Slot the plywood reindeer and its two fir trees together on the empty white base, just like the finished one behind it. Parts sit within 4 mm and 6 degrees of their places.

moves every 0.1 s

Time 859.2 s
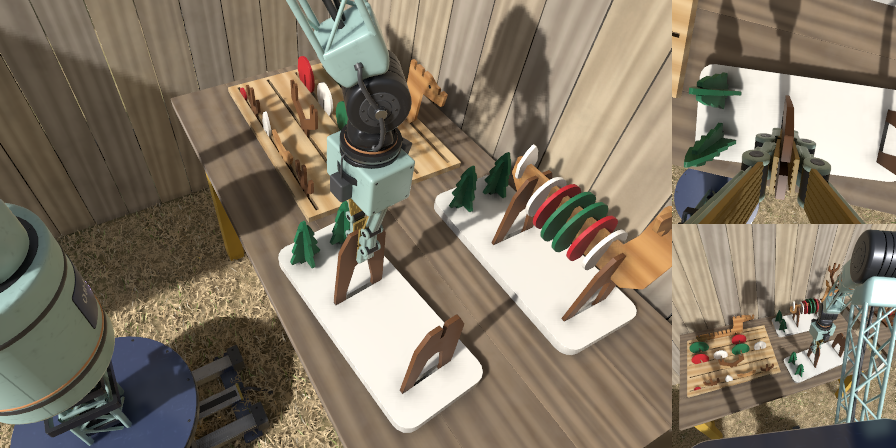C550 R514676384500600500555500416007e452491378

hold
R500503500
R500507500
R500508500
R500507500
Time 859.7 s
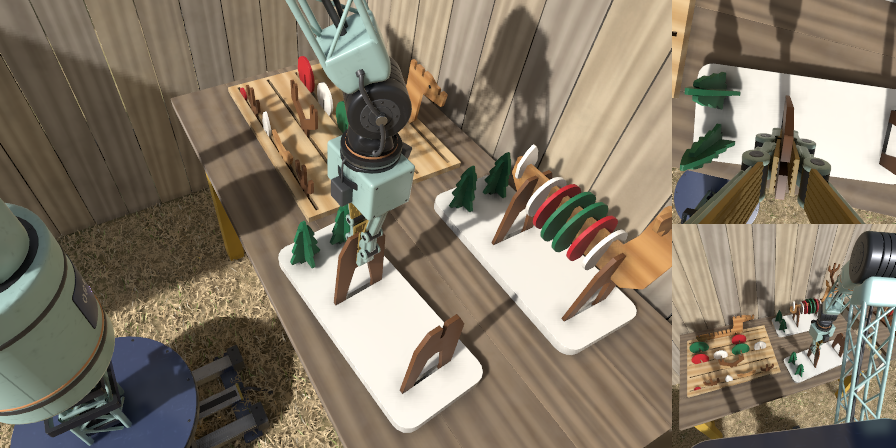C550 R514678384500600500555500416007e453492378

R500506500
R500504500
R500502500
hold
hold
hold
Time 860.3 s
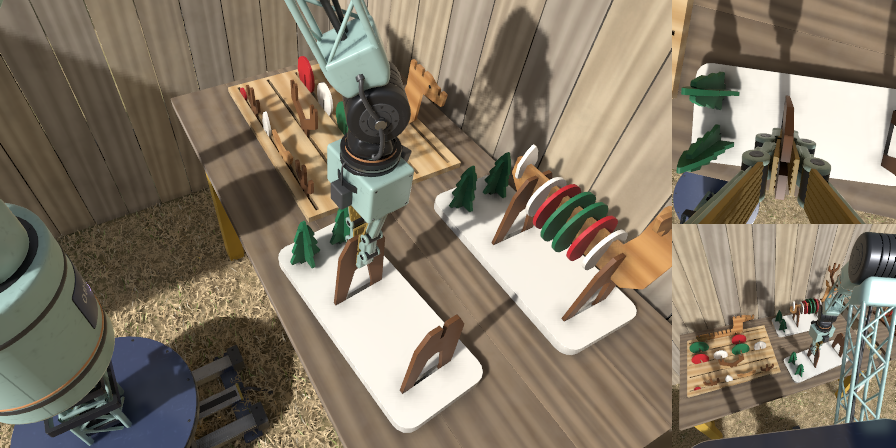C550 R514679384500600500555500416007e455493378

R500501500500500500510
R500501500500500500507
hold
hold
hold
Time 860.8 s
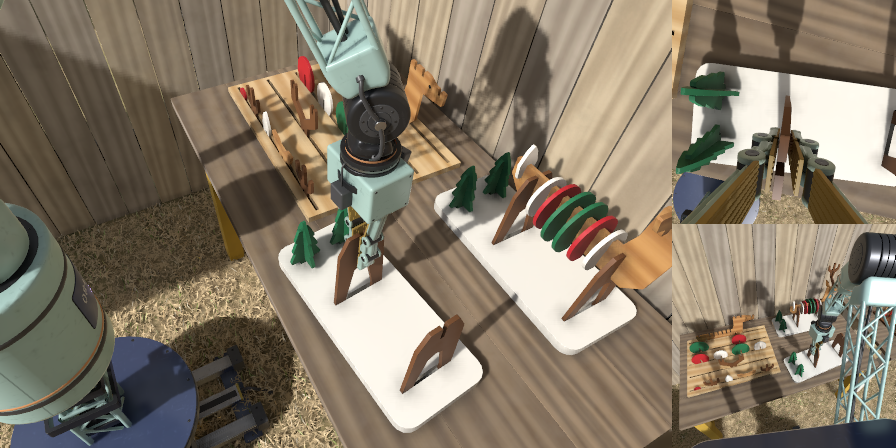C550 R514680384500600500555500416015e455493378

hold
hold
hold
hold
hold
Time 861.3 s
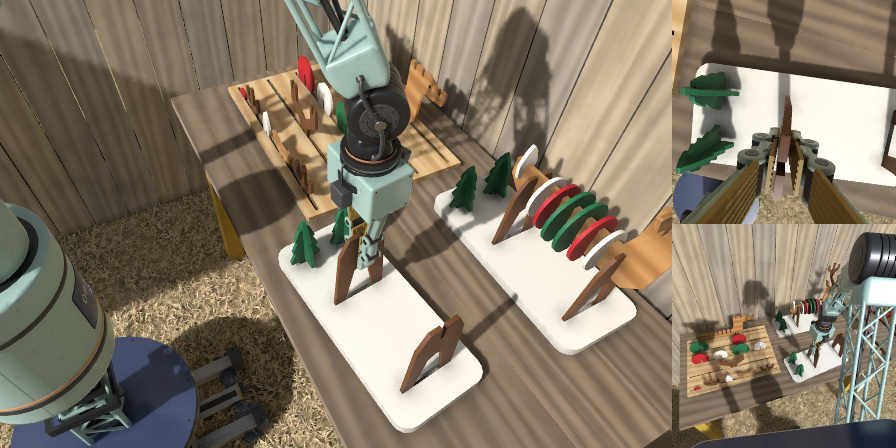C550 R514680384500600500555500416015e455493378

R500494500500500500513
R500487500
R499479500
R500474500
R500467500
